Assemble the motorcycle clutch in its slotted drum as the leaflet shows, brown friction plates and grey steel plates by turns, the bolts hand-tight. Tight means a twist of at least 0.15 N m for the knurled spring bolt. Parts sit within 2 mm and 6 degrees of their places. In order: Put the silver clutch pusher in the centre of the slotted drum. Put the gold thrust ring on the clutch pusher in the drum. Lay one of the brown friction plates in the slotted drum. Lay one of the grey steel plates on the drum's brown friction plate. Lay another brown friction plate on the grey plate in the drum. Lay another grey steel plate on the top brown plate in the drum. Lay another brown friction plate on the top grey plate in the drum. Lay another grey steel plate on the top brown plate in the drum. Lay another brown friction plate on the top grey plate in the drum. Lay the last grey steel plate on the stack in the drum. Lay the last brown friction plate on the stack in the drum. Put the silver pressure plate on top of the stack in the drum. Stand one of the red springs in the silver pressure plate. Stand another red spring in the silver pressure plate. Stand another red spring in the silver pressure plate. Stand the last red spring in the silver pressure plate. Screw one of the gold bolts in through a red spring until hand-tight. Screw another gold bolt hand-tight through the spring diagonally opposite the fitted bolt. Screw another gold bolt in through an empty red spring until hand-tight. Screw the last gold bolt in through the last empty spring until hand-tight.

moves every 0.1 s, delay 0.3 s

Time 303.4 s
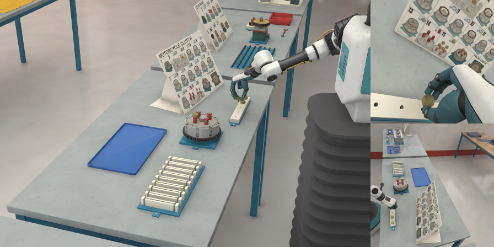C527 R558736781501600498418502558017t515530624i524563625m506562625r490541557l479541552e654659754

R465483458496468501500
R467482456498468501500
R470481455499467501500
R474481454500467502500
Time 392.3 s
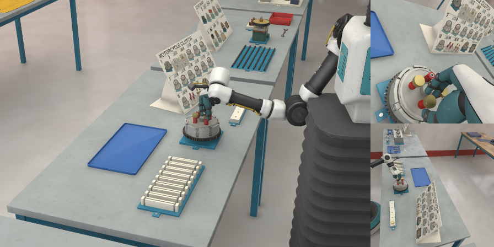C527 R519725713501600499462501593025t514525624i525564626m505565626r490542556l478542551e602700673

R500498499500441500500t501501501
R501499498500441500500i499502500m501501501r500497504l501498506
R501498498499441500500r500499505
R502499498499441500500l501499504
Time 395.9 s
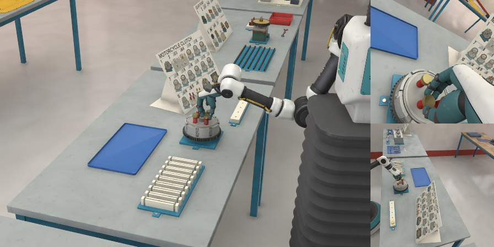C527 R520726713500600499436500577016t514530624i525560625m507561625r490541557l479541552e611704679

R500498498500559500500r500502499
R500498498501542499500
R500498498501520499500
R500498498500505499500t506522493
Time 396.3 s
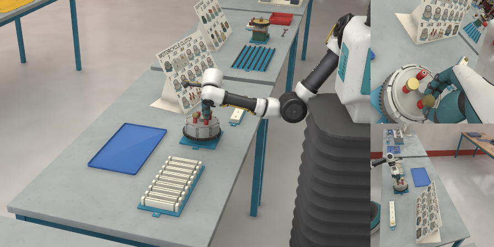C527 R520726713499600499512501599016t514530624i525561625m507561625r490542556l478542551e596697673

hold
hold
R500498498500498499500t504514496i498493498m499493497
R499498498500496500500t500502500i500499500m500499500
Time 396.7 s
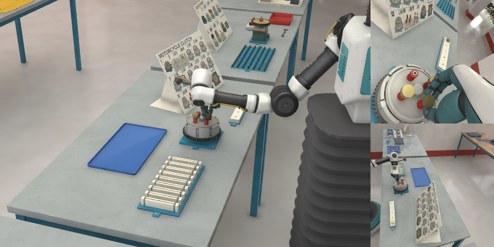C527 R520726713500600501539500592016t514530624i525561625m507561625r490543556l478542551e588691674

R499498498500488500500t500498500i500502500m500502500
R500498498499478500500t500496500i500504500m501504500
R500499498499462499500m500504500
R500499498500448499500t500497500i500503500
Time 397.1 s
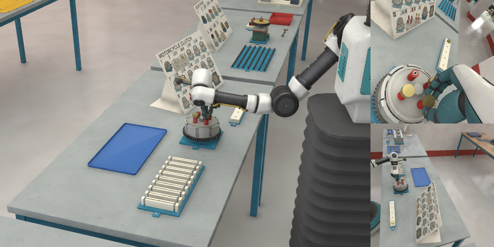C527 R520725713499600501536499593018t514529625i525561626m506562626r490543556l478542551e588691674

R501498498501440500500t500499500m500501500
R502498498501438501500
R502498499500438500500t500501500i500501500m500501500r500498504l500499503
R501498499500438500500r500499503
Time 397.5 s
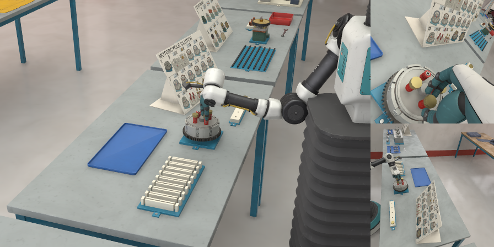C527 R519726713501600500481501598026t514525624i525565625m506566626r490543556l478542551e598698673

R500498499500440500500t501501500i499501500r500498507l501498506
R500499498500440501500r500500504l500499504
R501499498499441500500r500500504l500500503
R501499498499441500500r500500502l500500502
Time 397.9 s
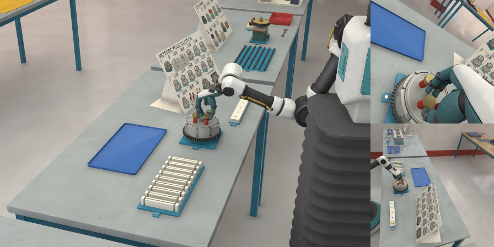C527 R520725713501600500415500552026t514526624i525566625m506567626r490542559l478541553e612705681

R501499498499440499500t500501500r500500502
R501498499499438499500
R501497500499439500500r500499501l501500501
R501498500498439500500r500499501
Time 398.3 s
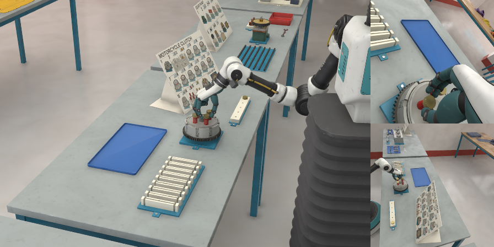C527 R520726712500600501403500476026t515526624i524567625m506567626r490541564l478540558e617703702

R501498500499438499500
R500497500499439499500l500499501
R501496498499456499500
R502496498499479499500
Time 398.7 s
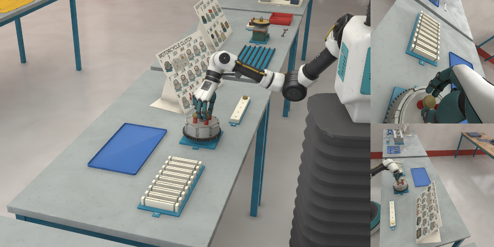C527 R520726713500600501452501412026t515526625i524567625m506567626r490540565l479540559e606694714

R503497499499494499500
hold
hold
R501498499501501500500i500495500m500494500r500500501
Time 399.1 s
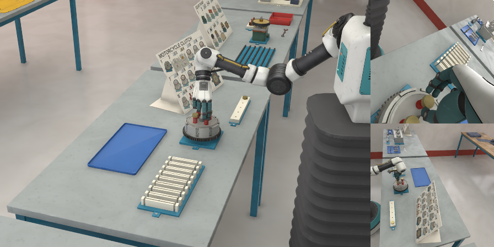C527 R520726712500600500500500400026t515526625i524567625m506567626r490540565l479539560e591685711

R501497499501503500500
R502497499500505500500i500495500m500494500
R502498500500508500500i500494500m500494500
R501498499500516500500m500499500
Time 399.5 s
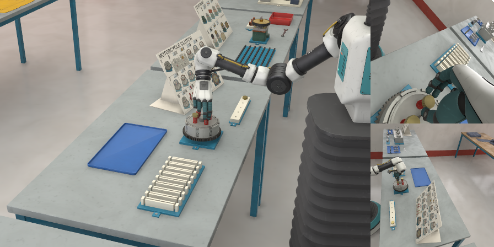C527 R520725713500600500499500400024t515526625i524565626m506565626r490540566l479539560e590685711

R501498499500526500500t500502500i500499500m500498499
R501499500500541500500t501511498i499497498m500494497r500500499l500501499
R501499500500552500500t502519495i498493497m499490496r500500497l501500497
R501499499500559501500t502522493i498490496m499487494
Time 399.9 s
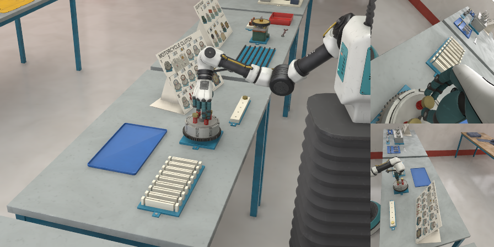C527 R520725712500600500483500401020t515526625i524560626m506562627r490540566l479539560e594687712

R500499499501561501500r500500497l501501497
R500498498501560501500i498488496m500486494r500500497l501500497
R500498498500559500500
R500498499500558500500m499486494r500500497l500500498
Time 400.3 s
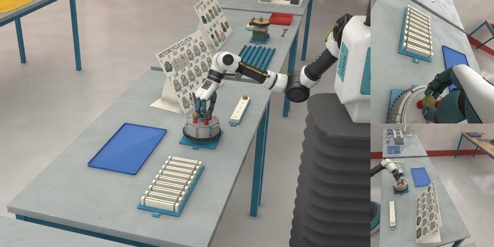C527 R520725713500600500424500435016t515530624i524560625m506562626r490540563l479539557e609695715

R500499499501558500500t503521493r500500497l500500498
R501499499501559500500
R501499499501559500500i498490496r500501497l500501498
R501499499501560499500
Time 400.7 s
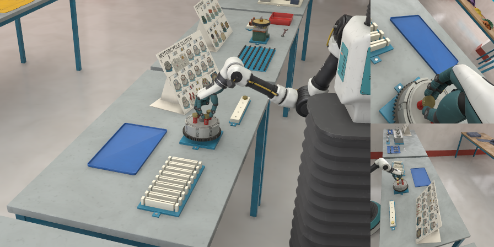C527 R520725713500600499400500508016t514529624i524559625m506561626r490540560l479539554e617704700

R501499499501560499500
R502498499501560499500
R502498499501561499500t503521493r499501499l500501499
R502499498501560499500
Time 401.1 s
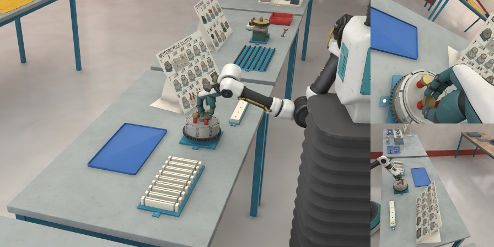C527 R520725713499600499437500578016t515529624i524559625m506561626r490541557l479540552e611704679

R502498498500559499500
R502498498500542500500r500502499
hold
R502498498500505500500t502519494i498490497m500488495
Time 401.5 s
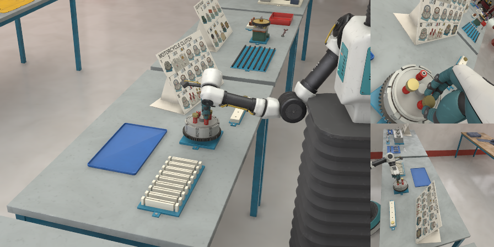C527 R520725713500600500513500599016t515529624i524560625m506561626r490542556l478541551e596697673

Rt501514496i498492498m500490496
Rt501517495i498491497m500489495
R501498498500499499500t500510497i498494498m500493497
R501498498500497500500t500502500i500499500m500499500
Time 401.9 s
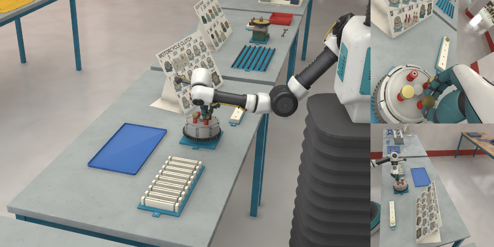C527 R520725713500600500540500592016t516529624i524560625m506561626r490543556l478541551e588691674

R501498498500493500500t500499500i500502500m500502500
R501498498500485500500t500497500i500504500m499504500
R500499498500473500500t500496499i500504499m499504499
R500499499500457500500
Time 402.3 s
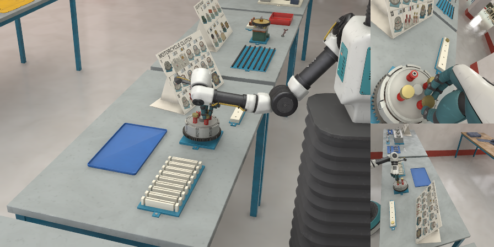C527 R520725713500600500538500592018t516528625i524561626m506562626r490543556l478541551e588691674

R500499499500446500500t499500500m500501500
R501498499500440500500i500502500m500502500r500499502l500499501
R501498500500438501500m501502500l500499502
R501498499500438501500r500498506l501498505
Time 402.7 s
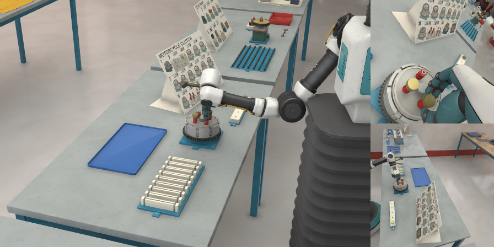C527 R520726713501600500496500600026t516524624i524565625m505566626r490543556l478541551e595696673

R501498499500438501500t500501500i499501500m501500500r500499504
R500497499500440501500l500499503
R500497499500440501500r500500502l500500502
R500498498499440500500
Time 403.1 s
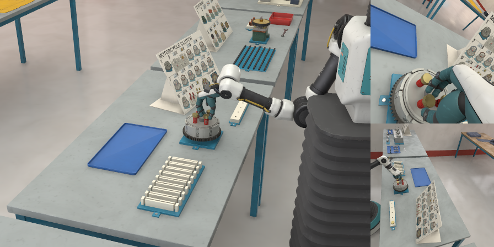C527 R520726713501600500424501565026t515526624i524567625m506568626r490541560l479540554e610704678

R501498498499441500500r500500502l501499502
R501498499499440500500r500500502l500500502
R501498499499439500500r500500502l500500502
R501497500498439500500r500500502
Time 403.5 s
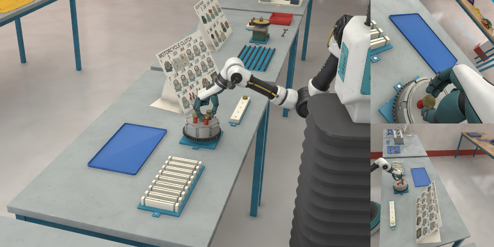C527 R520726713501600501401501489025t515526624i523567625m507567625r490541562l478539557e617704699

R501497500498439499500
R501497500499438499500r500499501
R500497499499443500500r500499501
R501496498499463500500
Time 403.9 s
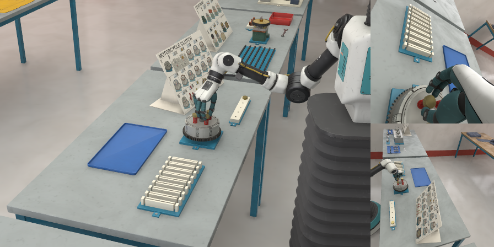C527 R520726713500600501440501420026t515526624i523567625m507567626r490541565l478539559e610695714

R502496498499484499500
hold
hold
hold
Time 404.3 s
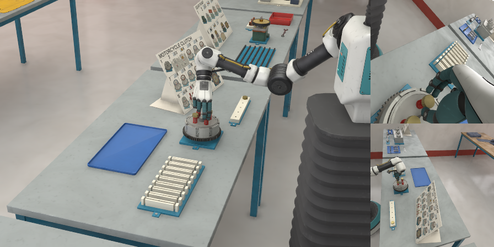C527 R520726713499600500499500400026t515526624i523567625m507567626r490540566l478539559e592686711

hold
R499499499500501500500t500505500i500496500m500494500
R499499500501502500500
R500499500501505500500t499500500i500496500m500494499
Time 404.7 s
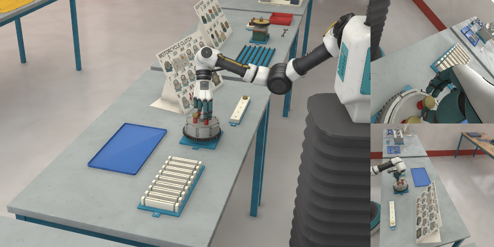C527 R520725713500600500500500400026t515526624i523567625m507567626r490540566l478539559e591685711

R501498499500508500500i500496500
R501498499500516500500i500496500m500499499
R501498499500526500500i500496500
R501499499500541501500t501506499i500499499m499497499
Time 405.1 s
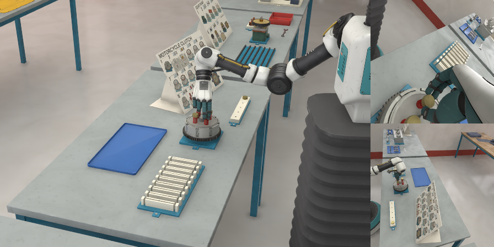C527 R520725713500600500495500400021t515527625i524563625m507562626r490540566l478539559e591685711

R501499499500552501500t502515497i499495498m499493498r500500498l501501498
R501499499500558501500t502522494i498492497m499490496r500500497
R500499498500560500500t502521493i498490496m500490495l501501497
R499499498500559501500t502521493i498489496m500488495r500500497
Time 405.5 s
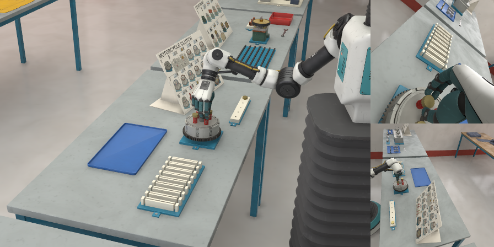C527 R520726713500600501455501411019t515527624i524562625m506562625r490540566l478539559e600690714

R499498498500558501500r500500497l500500498
R499498498501558500500i498490497l500500498
R499498498501558500500t503521493r500500497l500500498
R500498498501559500500
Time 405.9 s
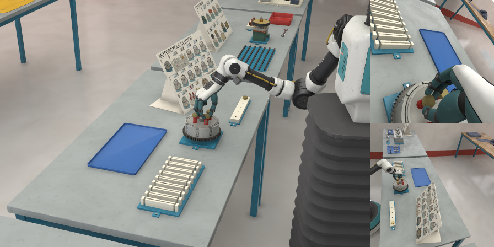C527 R520726713500600500405500470017t514529624i524561625m506561625r490540562l479540556e615700710

R500499499501559500500r500501497l500501498
R499499499501560499500
R499499498501561499500
R499498498501560499500r499501498l500501498
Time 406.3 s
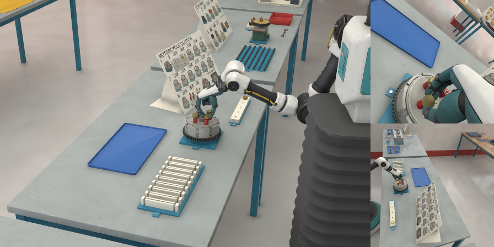C527 R520726713500600499411500546017t514529624i524561625m507561625r490540559l479540554e615705688

R500499499501560500500
R500499499500560500500
R500498498500559499500t504522493r500502499
R500498498500543498500
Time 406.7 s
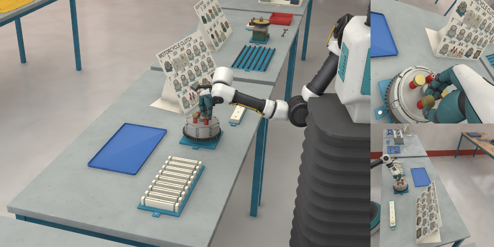C527 R520726713500600500473500596017t514529624i523561625m507561625r490541557l478542552e604701674

hold
R500498498500505499500
hold
hold
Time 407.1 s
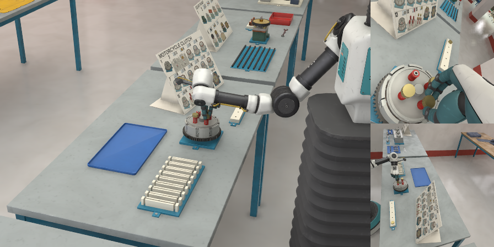C527 R520726713500600500538500592017t513529624i523560625m506561625r490543556l478542551e589692674

R500498498500498500500t503513496i499495498m499493497
R500498498500496500500t500502500i500499500m500499500
R500498498500488499500t500498500i500502500m500502500
R499498498500478499500t500496500i500504500m501504500
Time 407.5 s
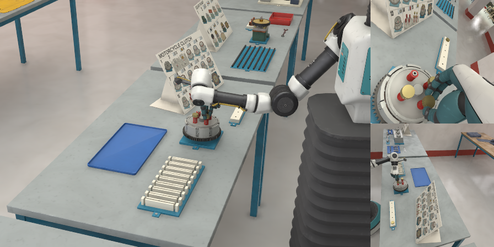C527 R520726713500600500539500592017t513529624i523560625m506561625r490543556l478542551e588691674

R499499498499461500500
R500499498499447500500
R502499498500440500500t500501500m500501500
R502498498501438500500t500501500
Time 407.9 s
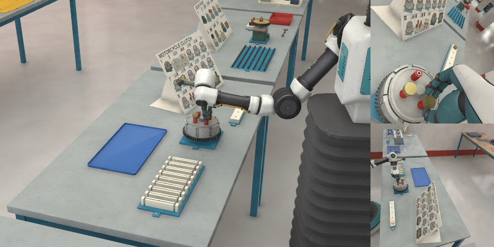C527 R519726713500600500519500598023t513526624i523563625m506564625r490543556l478542551e591693673

R501498498501438500500i500501500m500502500r500499501l500500501
R501498499500438500500t501501500r500498504l500498504
R501499499500439500500i500502500l500499503
R501499499500441501500r500498507l501498505
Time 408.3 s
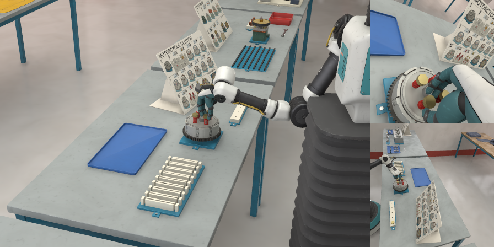C527 R519726713500600500443500582025t513525624i523565625m507565625r490543556l478542551e606702675

R501499498499442501500r500499504l500500503
R501499497499443500500t501501500m500501500r500499504l500500503
R500499498499442499500r500500502l500500502
R500499499499440499500r500500502l501499502
